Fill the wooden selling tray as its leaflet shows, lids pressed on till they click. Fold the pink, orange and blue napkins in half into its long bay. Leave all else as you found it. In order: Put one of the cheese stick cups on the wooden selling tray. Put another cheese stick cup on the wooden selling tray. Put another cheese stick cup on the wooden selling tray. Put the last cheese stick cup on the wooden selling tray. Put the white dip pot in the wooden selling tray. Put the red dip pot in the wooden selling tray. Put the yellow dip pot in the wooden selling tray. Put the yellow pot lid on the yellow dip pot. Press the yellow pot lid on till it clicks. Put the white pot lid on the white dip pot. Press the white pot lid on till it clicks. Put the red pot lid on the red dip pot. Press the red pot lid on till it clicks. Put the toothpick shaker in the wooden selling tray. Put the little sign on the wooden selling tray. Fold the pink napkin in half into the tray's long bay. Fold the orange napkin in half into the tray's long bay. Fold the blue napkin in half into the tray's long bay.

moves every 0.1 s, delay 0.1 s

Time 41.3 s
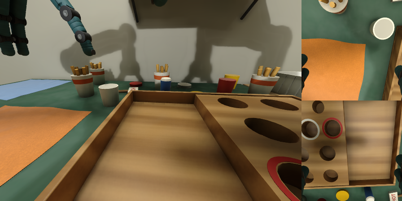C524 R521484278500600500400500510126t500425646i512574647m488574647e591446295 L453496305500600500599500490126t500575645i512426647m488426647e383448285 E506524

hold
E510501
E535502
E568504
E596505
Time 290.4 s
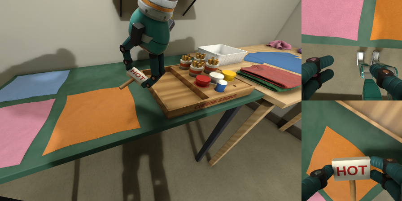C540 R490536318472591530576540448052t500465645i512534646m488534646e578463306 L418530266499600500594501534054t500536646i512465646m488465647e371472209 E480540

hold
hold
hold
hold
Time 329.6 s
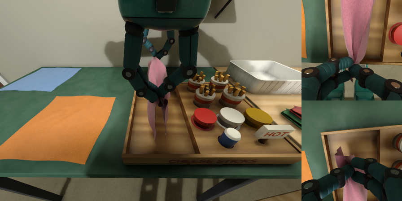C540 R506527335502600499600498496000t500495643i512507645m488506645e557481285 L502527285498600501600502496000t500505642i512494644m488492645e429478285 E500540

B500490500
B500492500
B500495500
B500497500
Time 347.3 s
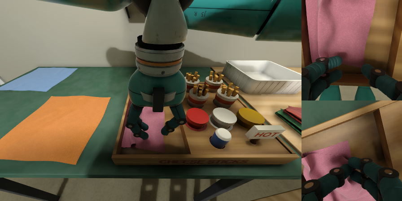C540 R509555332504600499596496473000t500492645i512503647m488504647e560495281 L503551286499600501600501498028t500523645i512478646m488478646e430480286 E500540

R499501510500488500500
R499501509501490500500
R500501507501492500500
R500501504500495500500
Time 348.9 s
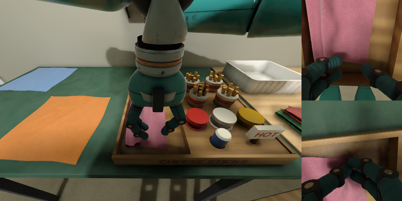C540 R508559337504600500600496494000t500492645i512503647m488504647e555493282 L503551286499600501600501498028t500523645i512478646m488478646e430480286 E500540

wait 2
Rt500515492i500489494m500489494
Rt500503497i500501498m500500498
Rt500491500i500514500m500512500
Rt500486500i500518500m500517500
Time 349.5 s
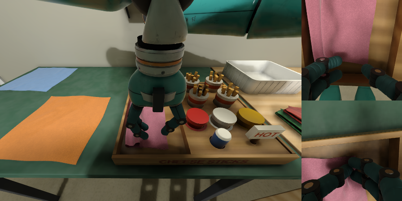C540 R508560337504600500600496494000t500492645i512504646m488505646e555493282 L503551286499600501600501498028t500523645i512478646m488478646e430480286 E500540

Rt500484501i500518501m500517500
Rt500491500i500510500m500510500
Rt500497500i500504500m500504500
hold
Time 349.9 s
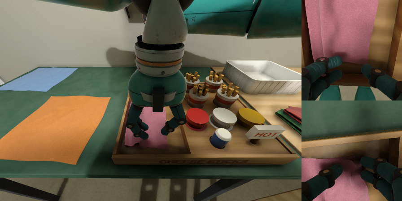C540 R508560337504600500600496494027t500477645i512521646m488521646e555493282 L503551286499600501600501498028t500523645i512478646m488478646e430480286 E500540

Rm500499500
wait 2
R500497500
R500494500t500499500m500501500
R500488500
R500484500t500498500i500502500m500502500
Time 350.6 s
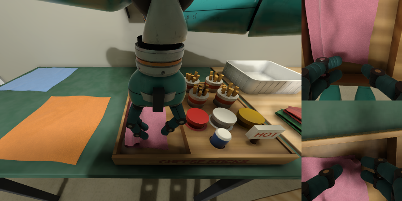C540 R509557337504600500600496494027t500477645i512521646m488521646e556492283 L503551286499600501600501498028t500523645i512478646m488478646e430480286 E500540

R498480499e503495502
R496479498500499501500t500498500i500502500m500502500e503496502
R495479496500498502500
R493479495i500502500m500502500
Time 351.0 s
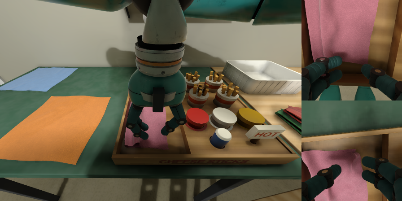C540 R507549337503600500600497495031t500475645i512523646m488523646e557490283 L503551286499600501600501498028t500523645i512478646m488478646e430480286 E500540

R491481494499499501500t500499500
R490484494499499501500i500501500
R492489495500499501500
R494493497500499501500
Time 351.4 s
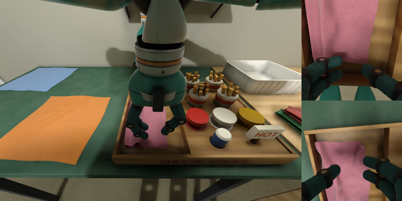C540 R503541334501600500600499497033t500474645i512525646m488524646e558487284 L503550286499600501600501498028t500523645i512478646m488478646e430480286 E500540

hold
hold
hold
R500501500 L500498500
R501503500 L500495499
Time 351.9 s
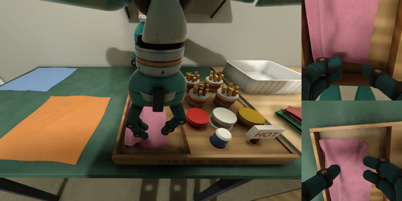C540 R503540334501600500600499497033t500474645i512525646m488524646e557487284 L503550286499600501600501498028t500523645i512478646m488478646e430480286 E500540

R501506500500500499500t500504499i500497499m500497499 L499492498
R502508500t500502500i500498500m500498500 L498491497500500501500
R501508500t500504499i500497499m500497499 L496492496
R502508500t500501501i500499501m500499501 L495493495
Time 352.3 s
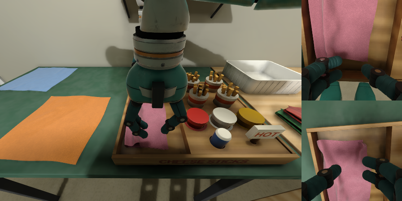C540 R503543334502600500600498497029t500476645i512523646m488523646e557488284 L502547285499600501600502497028t500523645i512478646m488478646e429478287 E500540

R501506500500500499500t500504500i500498500m500498500 L495495495
R501504500t500499501i500500501m500500501 L496498496
hold
L500500499
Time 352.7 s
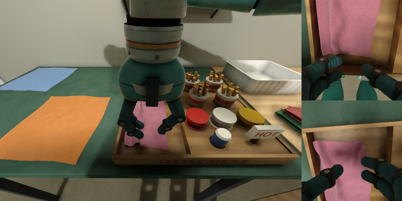C540 R504545334502600500600498497026t500479645i512522646m488522646e557489284 L500545283498600501600502498028t500523645i512478646m488478646e428478286 E500540

Rt500499500
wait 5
R500499500
hold
hold
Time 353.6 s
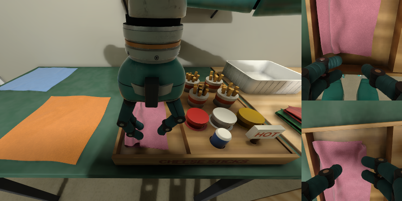C540 R504545334502600500600498497028t500477646i512522647m488522647e557489284 L500545283498600501600502498028t500523645i512478646m488478646e428478286 E500540

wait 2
B500503500
B500507500
B500510500
B500513500
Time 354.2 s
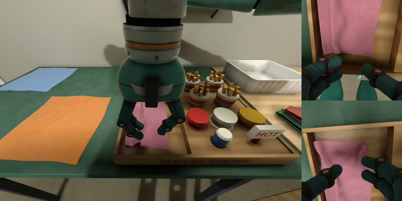C540 R503545334502600500600498497028t500477646i512522647m488522647e556489284 L500545283498600501600502498028t500523645i512478646m488478646e427478286 E500540

B500516500
B499520500
B499523500
B500525500
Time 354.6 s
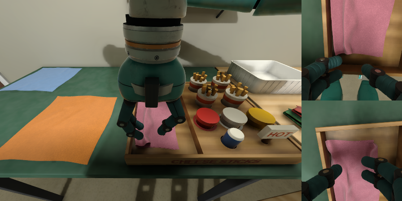C541 R499544332502600500600498498028t500477646i512522647m488522647e552487282 L496544280498600501600502498028t500523645i512478646m488478646e423476284 E500540

B500527499
B500530499
B499532500
B499534500
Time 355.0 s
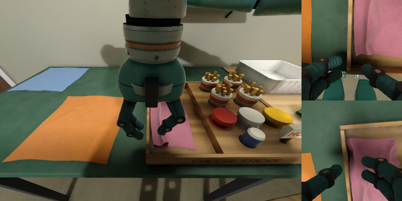C540 R499548329502600500600498497028t500477646i512522647m488522647e550492279 L496549278498600501600502497028t500523645i512478646m488478646e421481282 E500540

B499536500
B500537500
B500538500
B500539499
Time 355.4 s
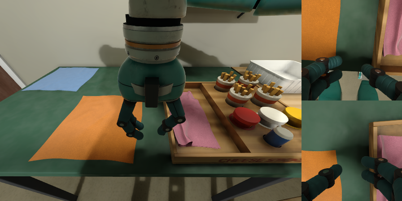C540 R499547334502600500600498497028t500477646i512522647m488522647e550491284 L496548283498600501600502497028t500523645i512478646m488478646e421480288 E500540

B499539499
B499539500
B499539500
B500539500
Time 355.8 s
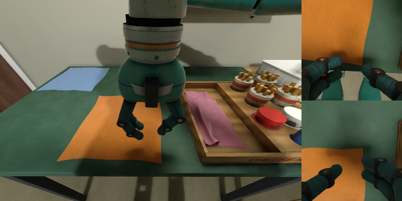C540 R501547334502600500600498497028t500477646i512522647m488522647e554491284 L498548283498600501600502497028t500523645i512478646m488478646e425480287 E500540

B500538499
B499537499
B499536500
B499534500
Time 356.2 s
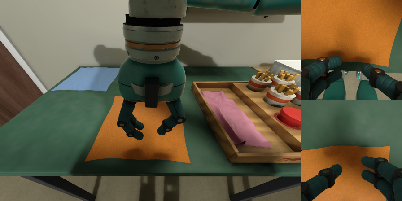C540 R501548333502600500600498498028t500477646i512522647m488522647e554491283 L497548282498600501600502498028t500523645i512478646m488478646e425480285 E500540

B500532500
B500530500
B500527500
B499525500
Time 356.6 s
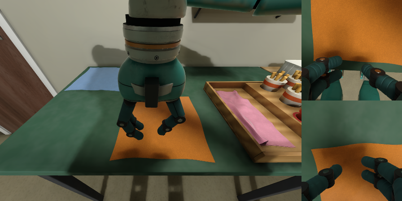C539 R503546334502600500600498497028t500477646i512522647m488522647e556490284 L499546282498600501600502497028t500523645i512478646m488478646e427479286 E500540

B499523500
B500520499
B500516499
B500513500
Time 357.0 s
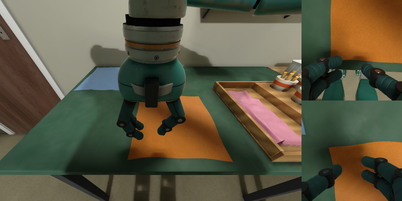C540 R500546335503600500600497498028t500477646i512522647m488522647e554490285 L497547284499600501600501498028t500523645i512478646m488478646e424479287 E500540

L501500500 B500510500
B500506500
B500503500
hold
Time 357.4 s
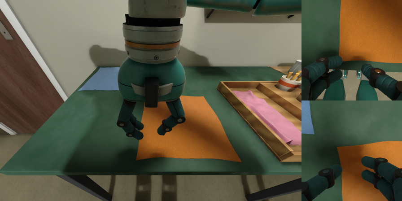C540 R502546335503600500600497498028t500477646i512522647m488522647e556490286 L499546284499600501600501499028t500523645i512478646m488478646e426479287 E500540

hold
hold
hold
R500502500 L500502500
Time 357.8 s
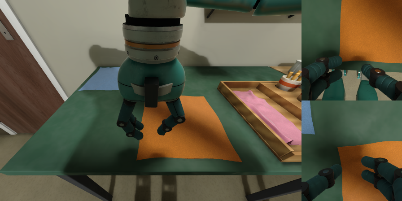C540 R502546335502600500600498498028t500477646i512522647m488522647e556490286 L499546284498600501600502499028t500523645i512478646m488478646e426479287 E500540

R500505500 L500506501m500499500
R500511499 L500511501
R500515498t500499500m500501500 L501515501t500501500
R501518498 L500518501500501501500
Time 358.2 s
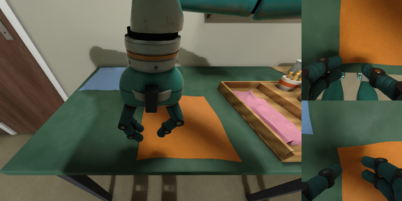C540 R502550335503600500600497498028t500477646i512522647m488522647e556492285 L499551284498600501600502498029t500523645i512478646m488478647e427481287 E500540

R501520498500501499500 L500519501
R500521499 L500520501
R499520499 L500520501
R500519499 L500519500
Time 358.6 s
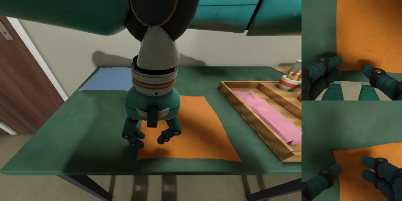C540 R502558334504600499600496497030t500476646i512522647m488523647e555494284 L499558285497600500600503498030t500524645i512478646m488477647e428484286 E500540

R501517500 L500516500
R500512500 L500512500
R500507500 L500507500
R500503500 L500503500
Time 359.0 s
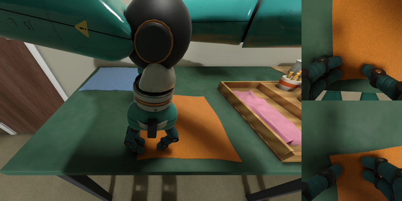C540 R502564334503600499600497497029t500476645i512522647m488523647e553497283 L499564285497600501600503497029t500524645i512478646m488477647e428488285 E500540

Lt500501501
L499503500500500501500
hold
Rt500503501i500495500m500495500 Lt500498501i500504500m500504500
Rt500504501i500494500 Lt500497501i500505500m500505500
Rm500495500 L499503500t500497501
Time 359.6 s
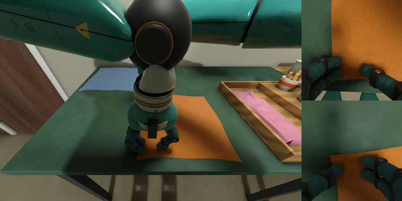C540 R502564334503600500600497497028t500477645i512522647m488522647e553497283 L499564285498600501600502497028t500523645i512478646m488477647e428489285 E500540

Rt500506500i500494500m500495500 Lt500496500i500505500m500505500
Rt500501500i500494500m500495500 Lt500501500i500505500m500505500
Ri500494500m500495500 Li500505500m500505500
Ri500494500m500494500 Li500505500m500505500
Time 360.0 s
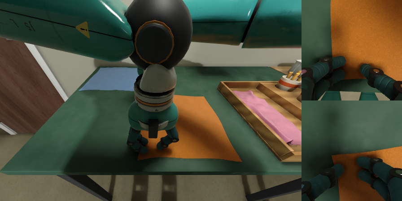C540 R502564334502600500600498498019t500479646i512515647m488516647e553497283 L500564285498600501600502497021t500521645i512484647m488483647e428489285 E500540

Ri500494500m500494500 Li500505500m500505500
R502503500i500494500m500494500 Li500505500m500505500
Ri500494500m500494500 Li500505500m500506500
Ri500493499m500494499 Li500505500m500501499
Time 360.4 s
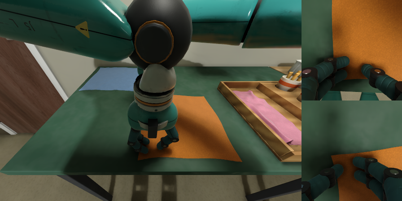C540 R502564334503600500600497498014t500478646i512509647m488510647e553497283 L499564285498600501600502497019t500523645i512489647m488486647e428488285 E500540

Ri500492499m500494500 Li500505500
Ri500497499m500494500 Li500505500
Ri500500499m500495500 Li500505500
Rt500509497i500494497m500496497 Lt500497499i500503498m500503499
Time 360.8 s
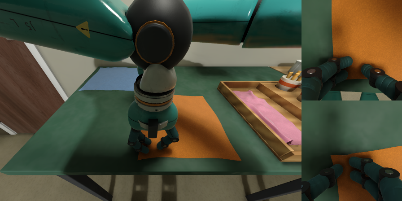C540 R502564334503600500600497497008t500478646i512504647m488503647e553497283 L499564285497600501600503497016t500523645i512493647m488487646e429488285 E500540

Rt500515495i500489495m500493495 Lt500490497i500508496m500508498
Rt500520492i500485493m500490493 Lt500483494i500512493m500512495
Rt500515494i500489495m500492496 Lt500484495i500510495m500511496
Lt500488496i500508497m500508497
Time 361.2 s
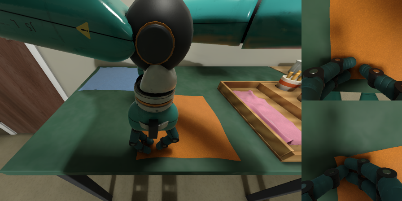C540 R502565334503600499600497497000t500490642i512496643m488496643e553497283 L499565285497600501600503497000t500513642i512502643m488495643e429489285 E500540

Rm500495498 Lt500503504i500497504m500497504
Rt500509496i500492496 Lm500496504
Rm500495498 Lt500503504m500497504
Lt500500503m500501502
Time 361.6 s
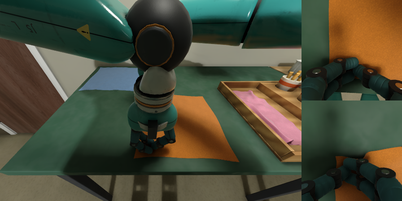C540 R503564334503600500600497497000t500490642i512496644m488495642e553497283 L499564285497600501600503497000t500511643i512501645m488497645e429489285 E500540

R500500500 L500500500t500499502m500502501
Lt500497501m500503501
Ri500491496 Lt500496500
Lt500495500
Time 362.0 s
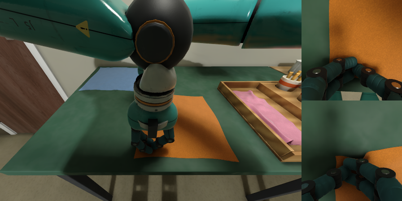C540 R502564334503600500600497497000t500490642i512496644m488494643e553497283 L499564285497600501600503497000t500509645i512500646m488498647e429488285 E500540

Lt500495500
Rm500495497 Lt500499499i500495500m500496499
R500496500t500507498i500496498m500499499 L499498500t500506499i500489500m500489499
R500490500t500503501i500505501m500507502 L499492500t500500499i500497500m500497499
R503485500t500491503i500521503m500522504 L502485500t500507500i500491500m500491500
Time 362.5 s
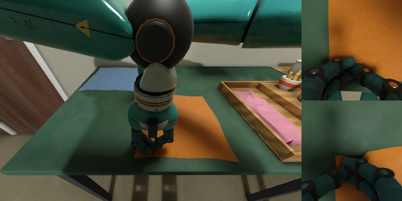C540 R502564334503600499600497497000t500490643i512496644m488495643e553497283 L499564285497600501600503497000t500508645i512495647m488495646e429488285 E500540

R507484500t500481502i500526501m500527503 L505483500t500513500i500486500m500486500
R506488500t500473502i500530502m500530503 L505488500t500522500i500478500m500478500
Rt500478501i500527501m500527501 Lt500524500i500475500m500475500
Rt500487500i500518500m500518500
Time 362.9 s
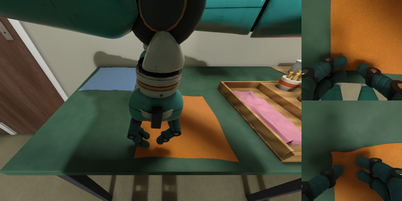C540 R504557334503600500600497497035t500471646i512523647m488523647e557494284 L501557285497600501600503497030t500525646i512478647m488478646e430485286 E500540

R500501500
hold
hold
R502502500 L500503500
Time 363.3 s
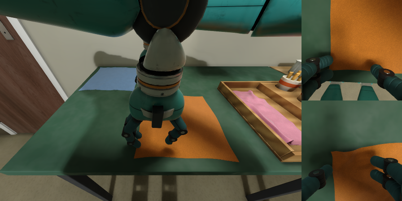C540 R504557334503600500600497497057t500462646i512536647m488536647e557494284 L501557285497600501600503497057t500538645i512464647m488464646e430485286 E500540

R503505500500501500500 L501505500500501500500
R504508499500502501500 L502508500500502499500
R504510499500502501500 L502511500500502499500
R502512499500502501500 L501513500
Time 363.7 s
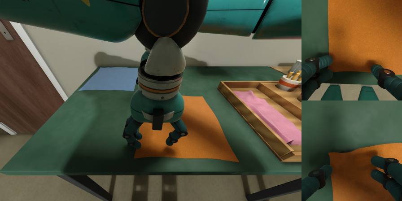C540 R506560334503600500600497496058t500462646i512537646m488537647e558496284 L501560285498600501600502496058t500538645i512463647m488463646e430487286 E500540

R500512499 L500512500500501500500
R500510500 L499510500
R500506500 L500507500
R500503500
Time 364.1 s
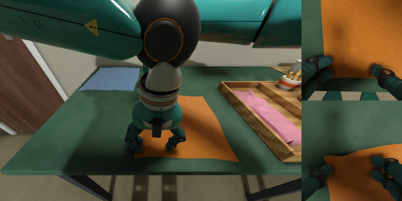C540 R506564334502600500600498494058t500462646i512537646m488537647e558497283 L501564285498600501600502494057t500537645i512463647m488463646e430488285 E500540

hold
Lt500502501
hold
Lt500501500
Rt500507499i500495499m500495499 Lt500494500i500505500m500505500
Rt500514498i500490499m500490499 Lt500487498i500510499m500510499
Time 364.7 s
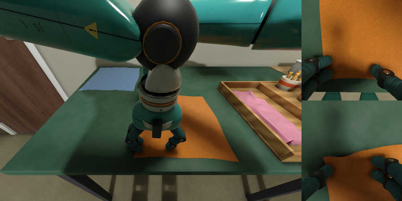C540 R506564334502600500600498494057t500462645i512537646m488537647e558498283 L502564285499600501600502494057t500537645i512463647m488463646e430489285 E500540

Rt500519496i500486498m500486498 Lt500482497i500514498m500513498
R501501500t500517496i500487498m500487498 Lt500482496i500514498m500513498
Rt500510498m500490499 L498503500t500486497i500511498m500510498
Rt500503501i500495500 Lt500494500i500507500m500506500
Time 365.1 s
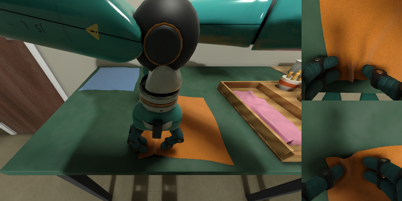C540 R506565334502600499600498494023t500482642i512522644m488522645e558498283 L501565285498600501600503495027t500519642i512474645m488476645e430489285 E500540

Rt500499502i500498501m500498501 Lt500500502m500502501
Rt500498502
Rt500496502i500502501m500502501 Lt500505502i500502501m500498501
Rt500492502i500506501m500506501 Lt500509502i500498501m500495501
Rt500490501i500509501m500509501 Lt500512502i500496501m500492501
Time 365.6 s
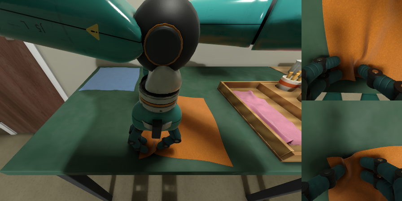C540 R506565334502600500600498494023t500480644i512520645m488520645e558498283 L501565285497600501600503495024t500518643i512475646m488478645e431489285 E500540

Rt500490501i500508501m500509501 L501503500t500513502i500496501m500492501
Rt500491501m500508501 Lt500513502i500495501m500493501
Rt500493501i500504501m500506501 Lt500512502m500494501
Rm500505501 Lt500512502i500495501m500494501
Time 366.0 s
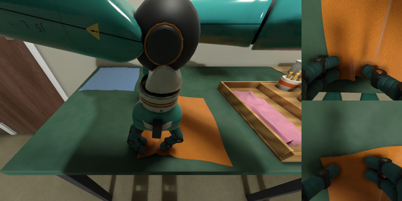C540 R506564334502600500600498494040t500471645i512528646m488528646e558498283 L501564285497600501600503494035t500525644i512473646m488473646e431489285 E500540

Rt500497501i500501501m500502501 Lt500506502i500498501m500497501
R500502501t500506499i500495499m500495499 Lt500498501i500503500m500503500
Rt500513497i500490498m500490498 Lt500491499i500508499m500508499
Rt500518495i500486497m500486497 Lt500485496i500512497m500513497
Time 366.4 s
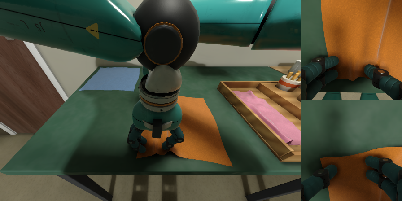C540 R506564334502600500600498494040t500471645i512527646m488528646e558498283 L502564285498600501600502494038t500527644i512473646m488472646e430489285 E500540

Rt500515496m500488497 Lm500511497
Rt500506499i500493499m500492499 Lt500492498i500506499m500505499
Rt500500502 Lt500499501m500501501
Rt500497502i500500501m500500501 Lt500503502i500501501
